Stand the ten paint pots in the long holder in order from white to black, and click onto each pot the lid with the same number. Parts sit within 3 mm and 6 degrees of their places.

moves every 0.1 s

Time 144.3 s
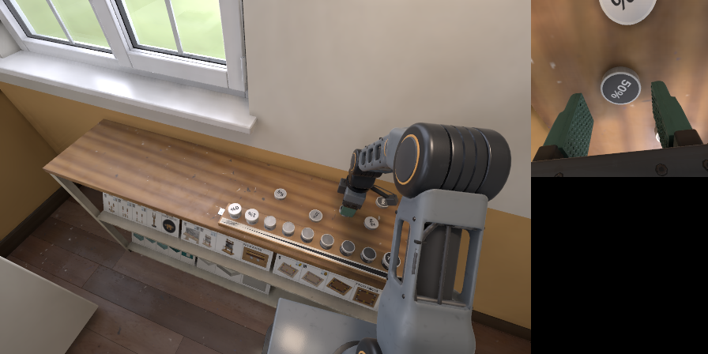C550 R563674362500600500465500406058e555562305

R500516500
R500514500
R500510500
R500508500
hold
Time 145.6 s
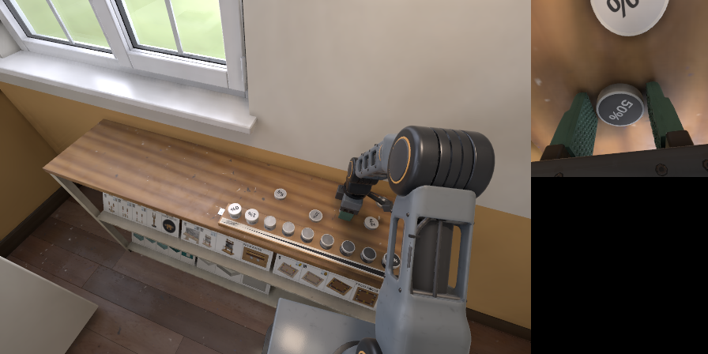C550 R563681362500600500465500406045e555566309

hold
hold
hold
R500498500
R500488499
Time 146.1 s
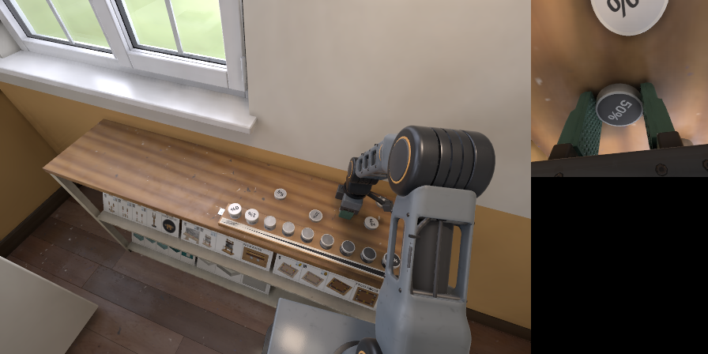C550 R563680362500600500465500406040e555566309

R500476497
R501464491
R502460483
R503466470
R504476460
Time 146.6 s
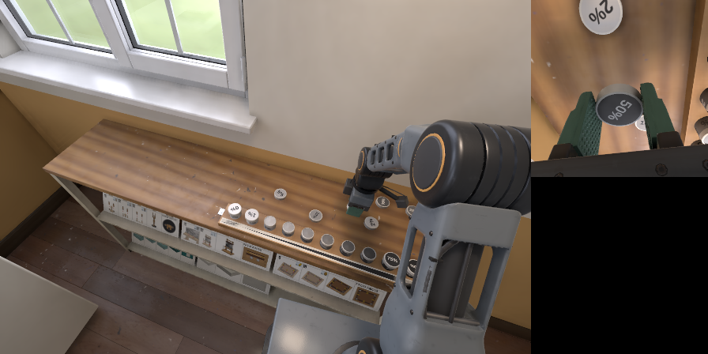C550 R564663353500600501466501406040e554554296

R504487455
R505495452
R505500451
R505501451
R503503460
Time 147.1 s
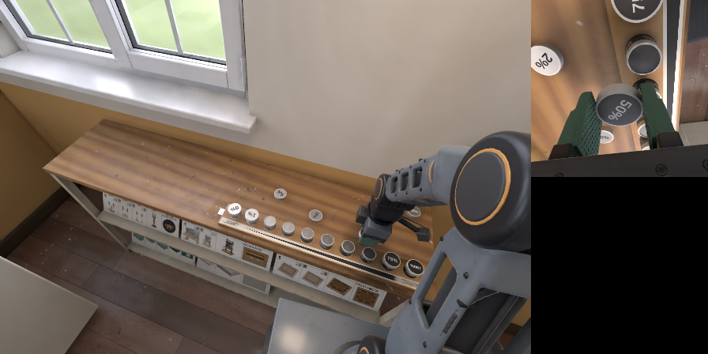C550 R567661328500600500465500406040e554544280

R502506471
R501505485
hold
hold
R500500500
R501501500
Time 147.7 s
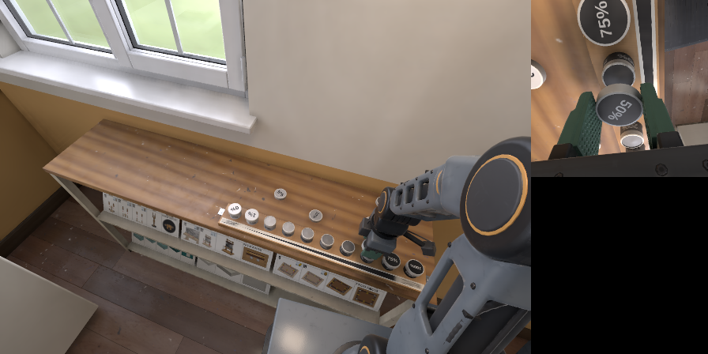C550 R567663322500600500465500406040e554543276

R504506498
R507512498
R506515498
R502513499
R500510500
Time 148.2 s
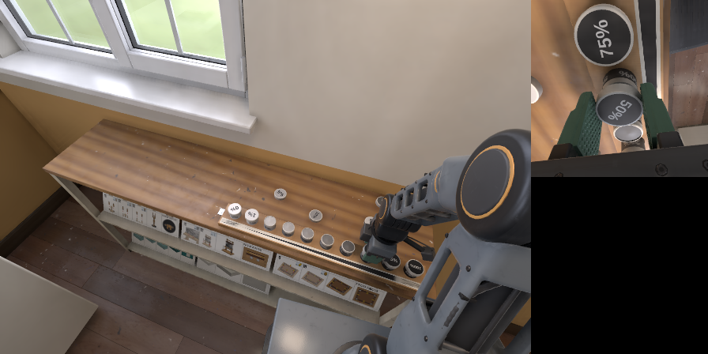C550 R569668321500600500465500406040e556545281

R500508500
R500507500
R500506500
R500506500
R500505500
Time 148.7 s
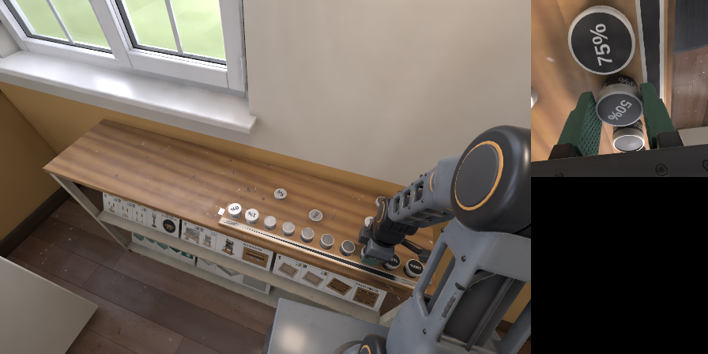C550 R569672322500600500465500406040e557547284

R500505500
hold
hold
R500500501
hold
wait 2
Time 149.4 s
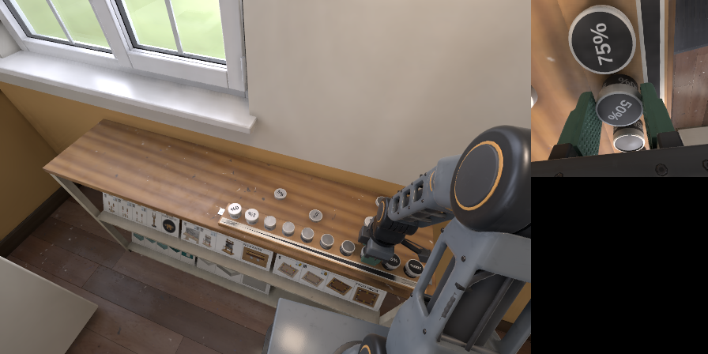C550 R569671322500600500465500406040e557547284

R500500500500500500518
hold
hold
hold
hold
hold
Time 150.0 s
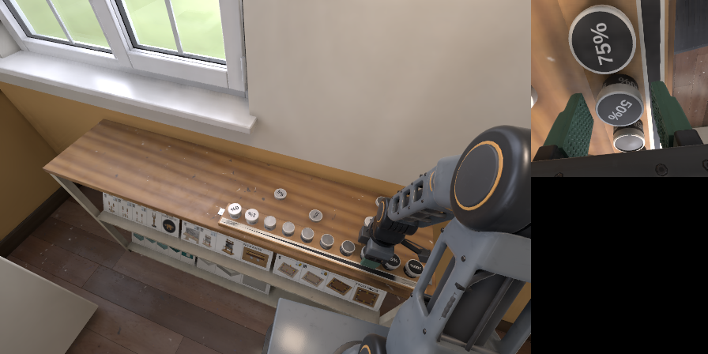C550 R569671322500600500465500406058e557547284

hold
hold
R501492501
R502483505
R507482518
R513487531
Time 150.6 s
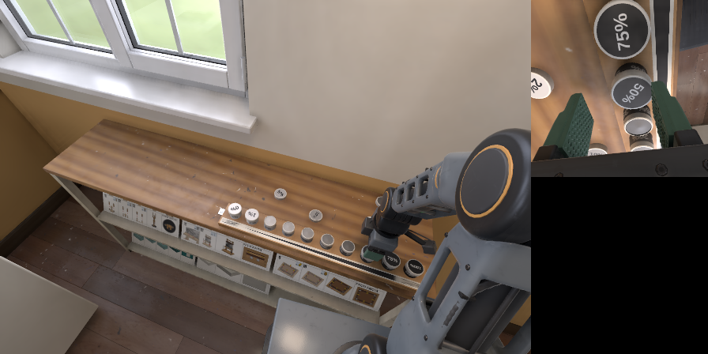C550 R571666327500600500465500406058e556545281

R516496539
R517503541
R516510541
R516513539
R512516529
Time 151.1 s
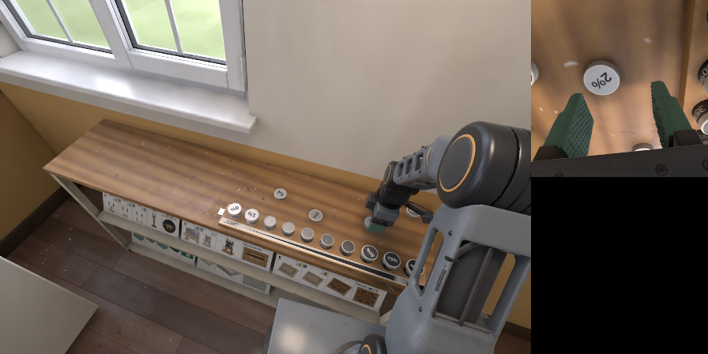C550 R579669347500600499466499406058e561553294

R507517518
R503511508
R501504502
hold
hold
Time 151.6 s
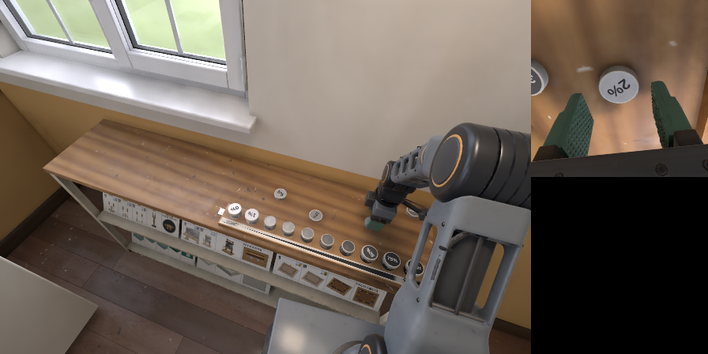C550 R581673350500600500466500406058e563558299

R500507500
R501515500
R501517501
R500514500
R499510500
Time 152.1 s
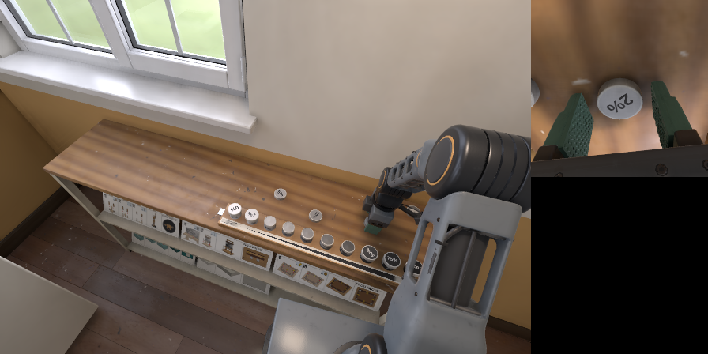C550 R581679350500600500465500406058e564561302

R500508500
R500504500
hold
R500500500
hold
R500500500500500500472
hold
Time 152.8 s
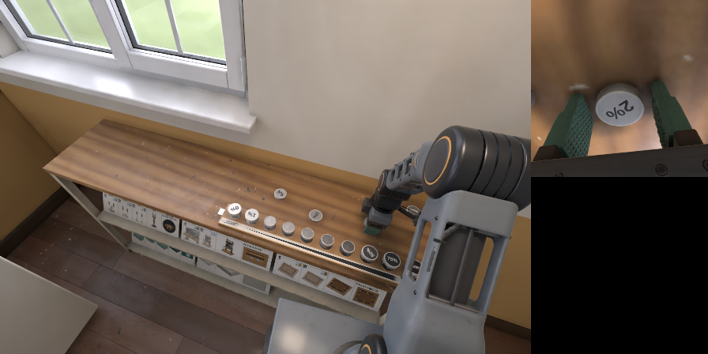C550 R581681350500600500465500406058e565562303

hold
hold
hold
hold
R500498500
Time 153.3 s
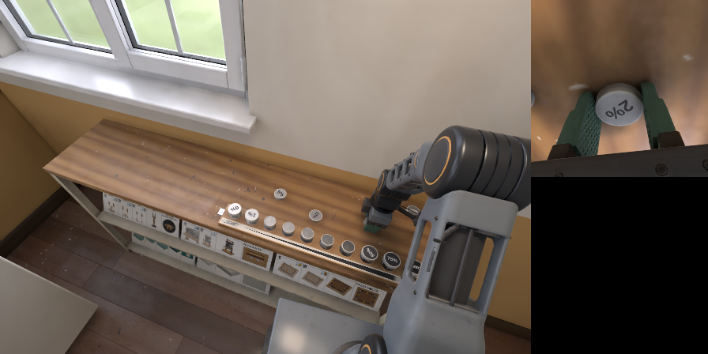C550 R581681350500600500465500406041e565562303

R499487500
R496474500
R485464499
R473461499
R460468499
